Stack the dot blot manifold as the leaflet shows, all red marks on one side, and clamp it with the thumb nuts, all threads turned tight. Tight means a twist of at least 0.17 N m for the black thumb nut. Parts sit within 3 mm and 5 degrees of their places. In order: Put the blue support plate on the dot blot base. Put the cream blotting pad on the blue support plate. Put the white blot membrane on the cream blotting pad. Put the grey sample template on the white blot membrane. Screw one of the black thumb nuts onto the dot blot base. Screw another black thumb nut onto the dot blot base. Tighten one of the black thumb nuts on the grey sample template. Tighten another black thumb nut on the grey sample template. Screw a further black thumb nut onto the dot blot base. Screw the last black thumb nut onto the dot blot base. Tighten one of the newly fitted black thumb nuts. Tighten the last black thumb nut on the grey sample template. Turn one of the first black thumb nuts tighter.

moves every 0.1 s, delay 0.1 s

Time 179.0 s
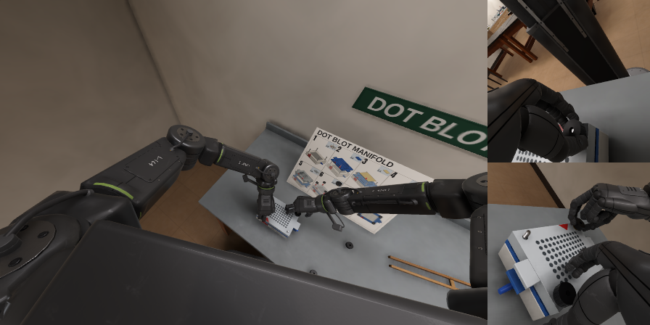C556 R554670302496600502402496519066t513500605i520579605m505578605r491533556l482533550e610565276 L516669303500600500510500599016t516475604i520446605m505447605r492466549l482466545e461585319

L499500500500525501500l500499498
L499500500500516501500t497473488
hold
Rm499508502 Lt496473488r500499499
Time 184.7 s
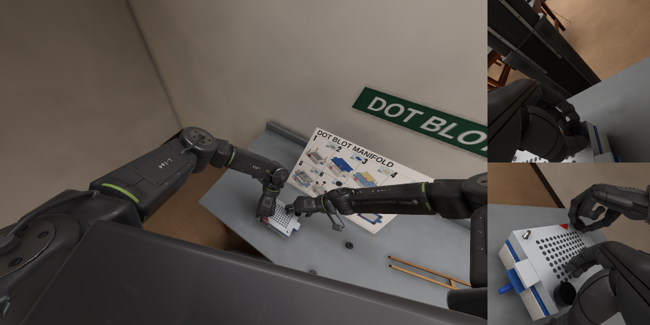C556 R554670302496600502402496519067t513500605i520579605m505579605r491533556l482533550e610565276 L516669303500600500529500596016t515476605i520446605m504448605r492464547l482465543e465585318

L498500500500481500500t500501500i500498500m500498500
L498500500500474500500t500501500i500498500m500498500
L498500501500467499500t500502499i500496500m500497500
L498500501500461499500t500504499i500495500m500494500r500501503l500501503
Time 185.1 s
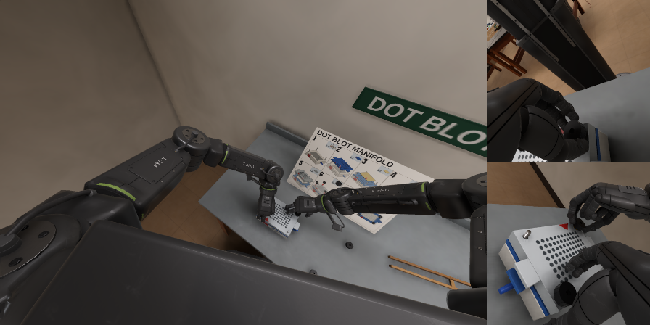C556 R554670302496600502402496519067t513500605i520579605m505579605r491533556l482533550e610565276 L516669302499600500504500600022t514479605i520444605m504446605r492464547l482465543e458585319

Rm499508502 L499500501500461499500t499504499i500497500m501495500
L499500500500472500500t499502500r500503504l500501502
Lm501499500r500501505l501502503
Rm499508503 Lt499499500l501501503
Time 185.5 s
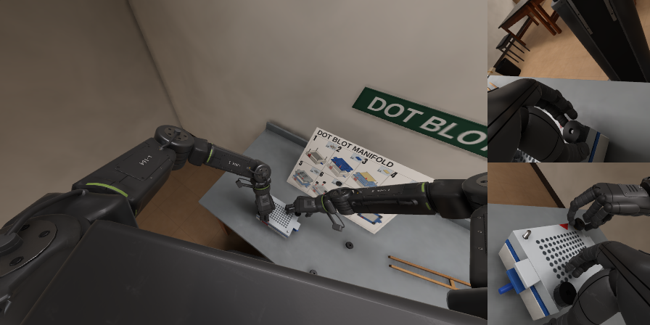C556 R554671302496600502402496519067t513500605i520579605m505579605r491533556l482533550e610565276 L516669303500600500464500593030t514482604i520440605m504440605r492466551l482466546e449585320

Lt499497500i500503500m501502500r500499504l500501504
Lt499496500i500505500m501505500
Lt500496500i500505500r500500501l500500501
Lt500496500i500505500m500505500
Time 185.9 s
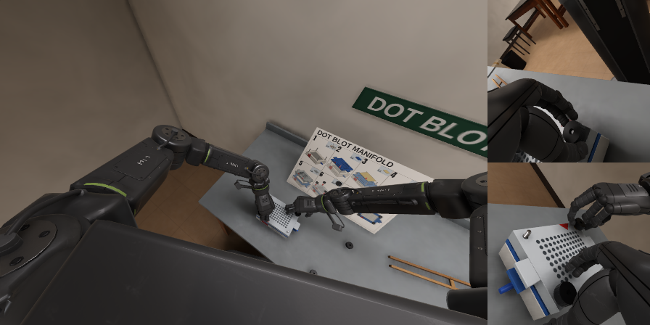C556 R554671302496600502402496519067t513500605i520579605m505579605r491533556l482533550e610565276 L516669302500600500463500593023t513479604i520443605m505443605r492466555l482468550e449585320

Lt500497500i500505500m500505500
Lt500497500i500505500m499500500
Lt500499500i500501500m500501499
Lt501489497i499505498m500506497r500500499l500500499
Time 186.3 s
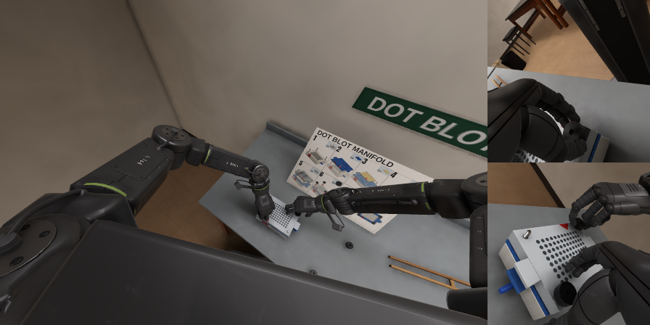C556 R554671302496600502402496519067t513500605i520579605m505579605r491533556l482533550e610565276 L516669303500600500463500593018t513477604i520447606m505445605r492466555l482467550e449585320

Lt502479493i498510496m500512495r500500497l501500498
Lt502480493
Rm499507503 Li499510497l501500498
Lr500500498l500500498
Rm499507504 Lm499511496r500500498
Lr500500498l500500498
L499500501500501500500
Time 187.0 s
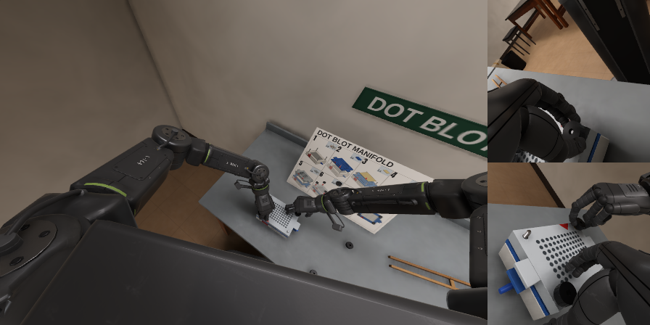C556 R554670302496600502402496519067t513500605i520579605m505579605r491533556l482533550e610565276 L516669303500600500463500593016t513476604i520449605m506446605r492466551l482467546e449585320

Rm499507503 L500500501500508500500r500500498l500499498
L500500501500516500500
L500500501500526500500
L499500501500533500500t500481494r500499498l500499499
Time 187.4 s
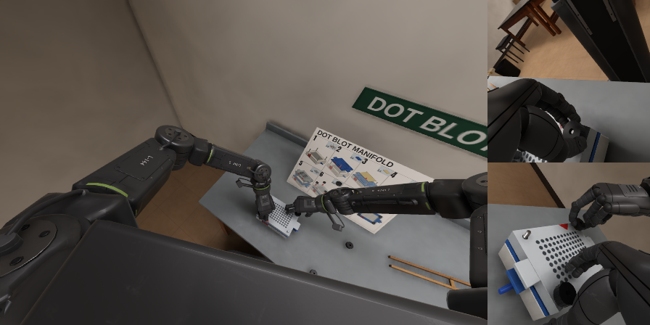C556 R554670302496600502402496519067t513500605i520579605m505579605r491533556l482533550e610565276 L516669303500600500478500597015t515475604i520448605m505447605r492466549l482466544e453585320

L499500501500537500500
L499500501500537500500t497479492i498512495m500511495l500499499
L498500501500532500500t495476490i497514494m500511495r499499499
L498500501500525500500t494474488i497516493m500512494
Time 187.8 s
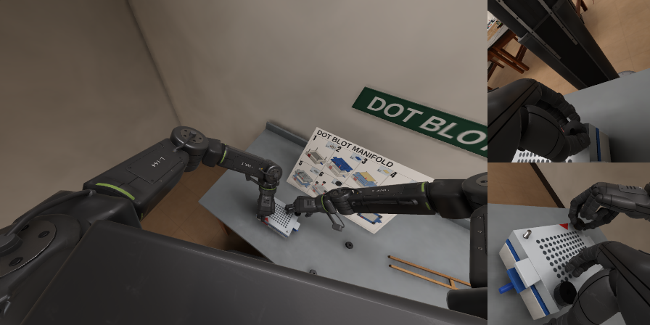C556 R554671302496600502402496519067t513500605i520579605m505580605r491533556l482533550e609565276 L516669303500600500519500598014t520475604i520447605m505448605r492465548l482465543e462585318

L498500501500516500500t493474489
Lt491475489m500511495r500499499
Lt490475489
hold
